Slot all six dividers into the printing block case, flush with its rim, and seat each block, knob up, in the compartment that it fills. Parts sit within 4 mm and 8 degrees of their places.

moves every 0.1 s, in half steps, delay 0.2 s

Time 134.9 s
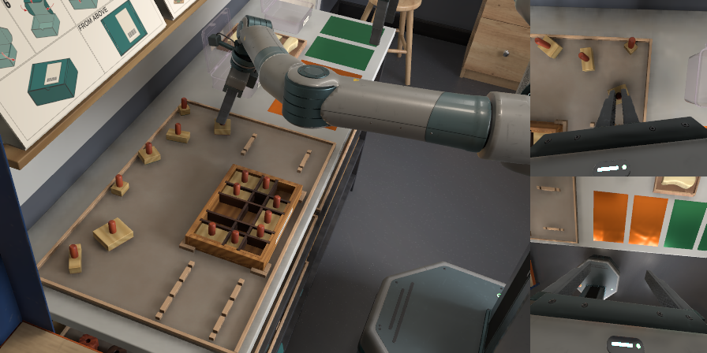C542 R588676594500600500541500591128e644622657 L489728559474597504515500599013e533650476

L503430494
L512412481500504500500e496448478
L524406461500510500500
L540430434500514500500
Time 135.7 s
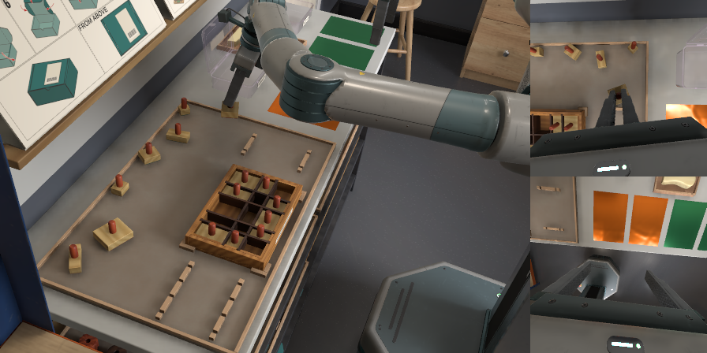C542 R589676594500600500541500591128e644622657 L495708549474596506523500597013e531638461

L568500391498518498500
L568500393498520498500
L568502393498520498500
L568500391500518498500
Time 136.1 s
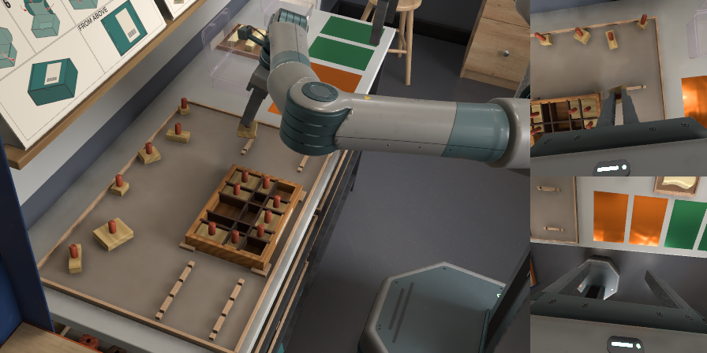C542 R588676594500600500541500591128e644622657 L506708529474596509534500594013e531637439

L568500391500518498500
L568504391500518498500
L565512399498518498500e542508397
L549532423498514498500e535516420
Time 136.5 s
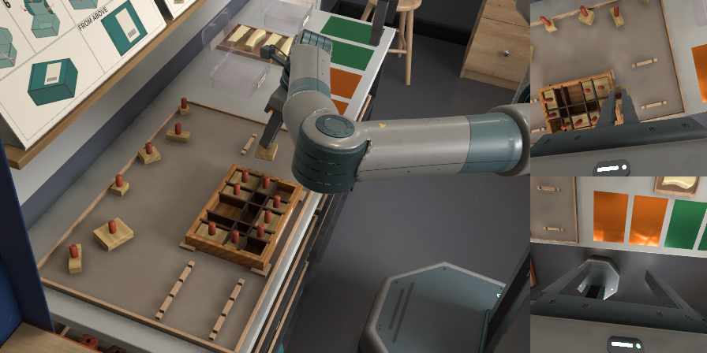C542 R588676594500600500541500591128e644622657 L518708510476596512545500590013e536638417

L531550451498510498500e522524454
L516550478e508526479
L507540493e501522494
L504520500e498512500
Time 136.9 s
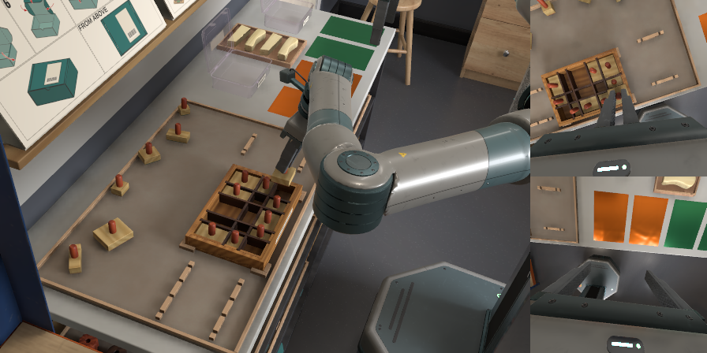C542 R588675594500600500541500591128e644622657 L527713495477596514553500585013e543640402

Le498506502
L502498500
hold
hold
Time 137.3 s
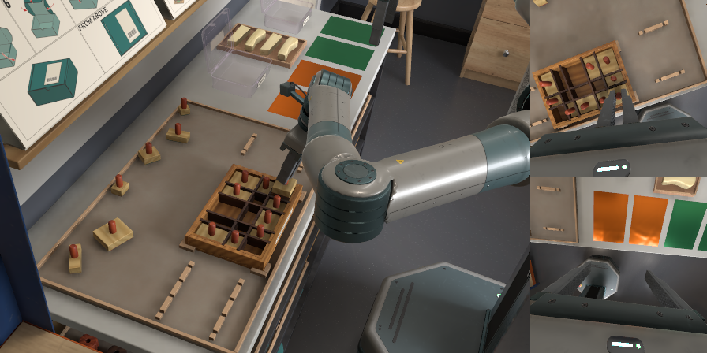C542 R588676594500600500541500591128e644621657 L527718494478597514553500585013e543643401

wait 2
L500498500
L500498502502500500500
L498500502
L498502500
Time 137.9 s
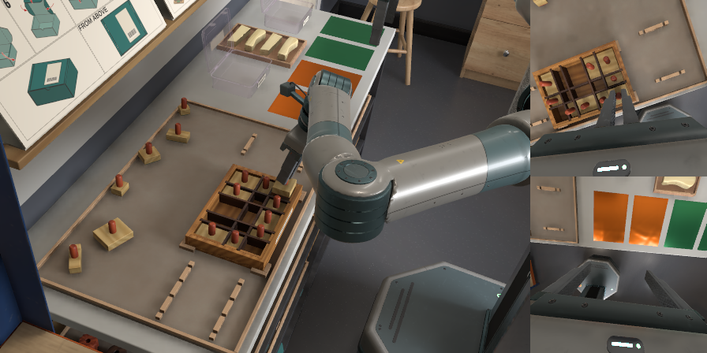C542 R588676594500600500541500591128e644622657 L527718494478597513553500585013e543643401

L500508500
L502512500
L502518500
L502522500
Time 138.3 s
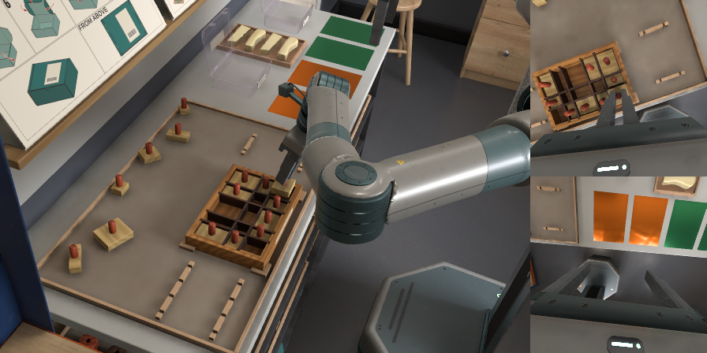C542 R588676594500600500541500591128e644622657 L527719495478597514553500585013e543644401

L502526500
L502528500
L502522500
L502512500
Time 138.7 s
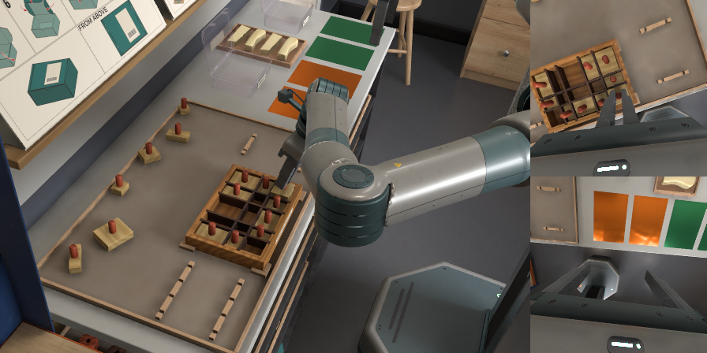C542 R588676594500600500541500591128e644622657 L527723495478597514553500585013e543646401

L502504500
hold
hold
L502502500500500500510
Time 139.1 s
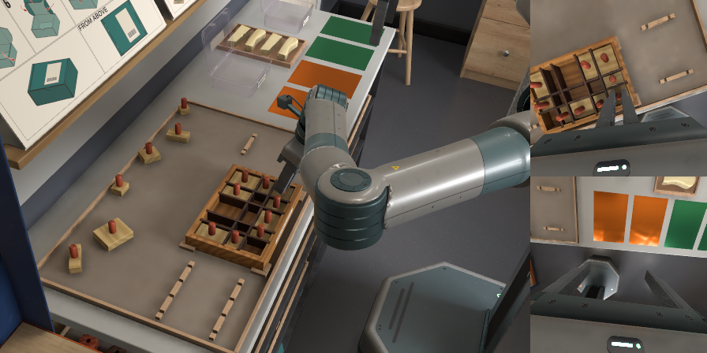C542 R588676594500600500541500591128e644622657 L527726495478597514553500585013e543647401

hold
hold
hold
L504490500
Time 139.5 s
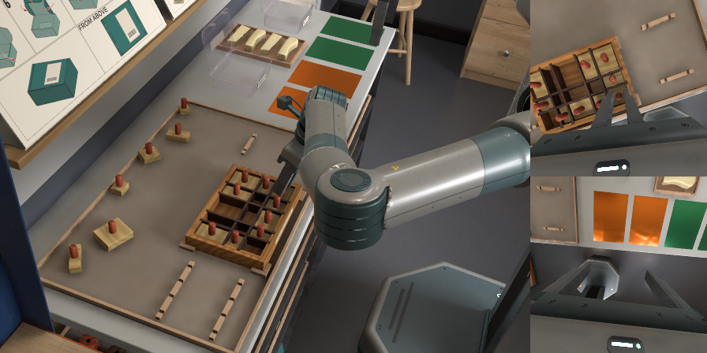C542 R588676594500600500541500591128e644622657 L527727495478597514553500585023e543648401

L504480500
L498462498
L487442493500498502500
L460438484e508468483
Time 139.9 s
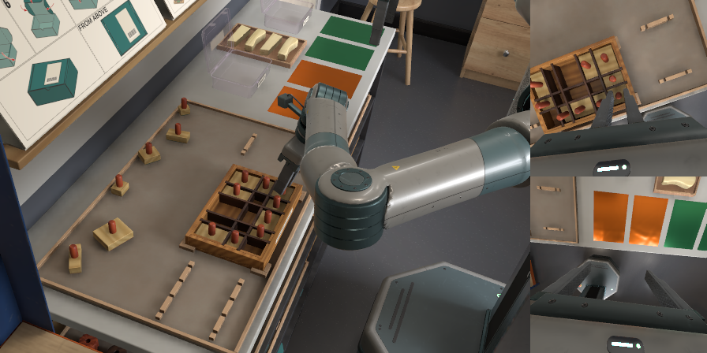C542 R588676594500600500541500591128e644622657 L527725495478597514553500585023e543647401

L425454469502496504500e515474472
L395476456503494506505
L381492449503494506500
L377494450503494508500
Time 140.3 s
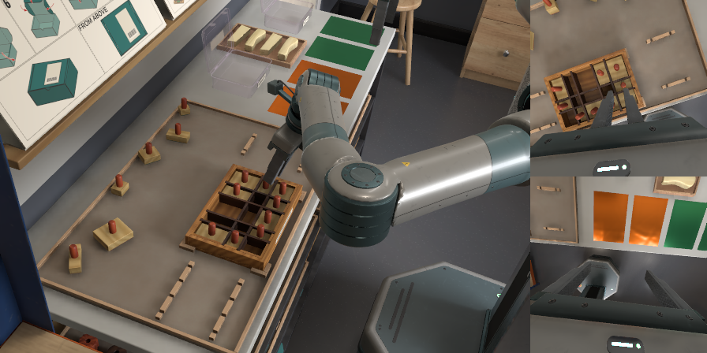C542 R588676594500600500541500591128e644621657 L518716491476596515552500585023e544642398

L377496450503494508500
L379496449503494508500
L378498447503494508500e500502500
L378498447503494508500
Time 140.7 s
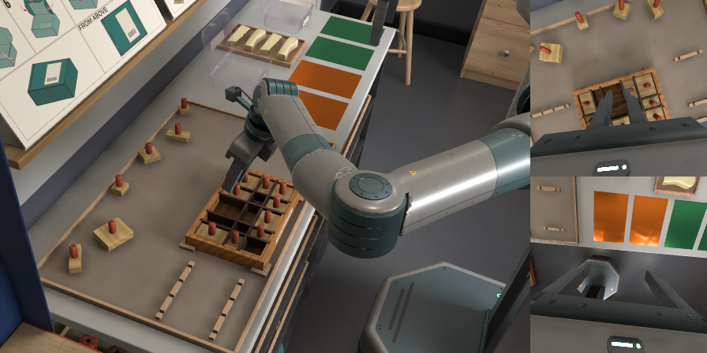C542 R588676594500600500541500591128e644622657 L495715482473595516549500587028e547643394

L379498449503494508500
L379498449503494508500
L377498450503494508500
L377498452503494510500
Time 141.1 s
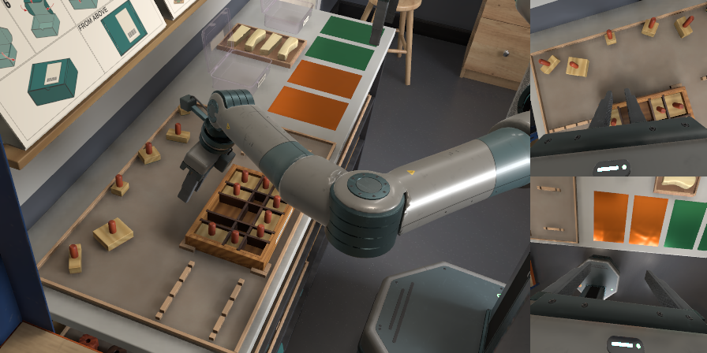C542 R588676594500600500541500591128e644621657 L473715473469594517546499589028e547643395

L379500451503494510500
L387506455503494508500e473510553
L400514459501494508500
L425522471
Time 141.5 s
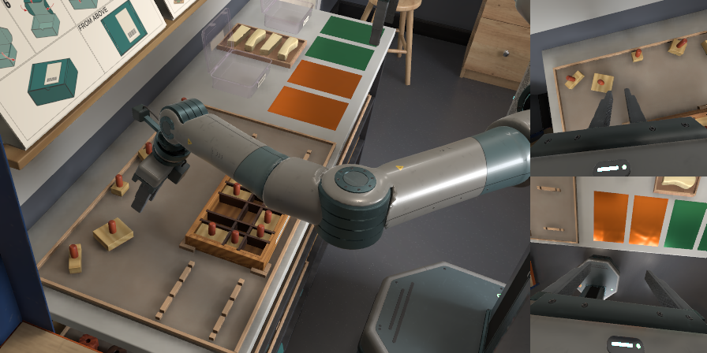C542 R588676594500600500541500591128e644621657 L450715464465592518543499590028e543646400

L454526484
L481524492500498504500
hold
hold
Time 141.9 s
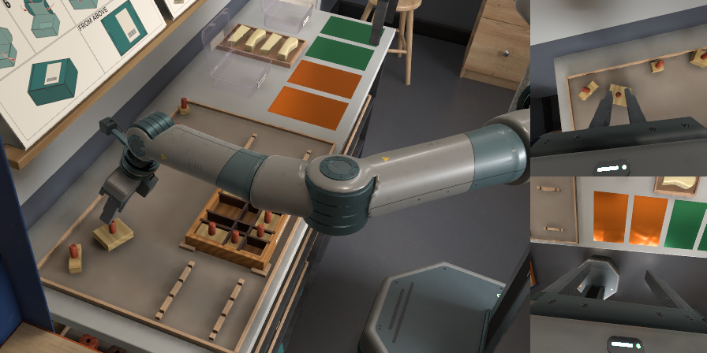C542 R588676594500600500541500591128e644622657 L438720459462591517541500591028e539648409

L502498502
L502498502
hold
hold
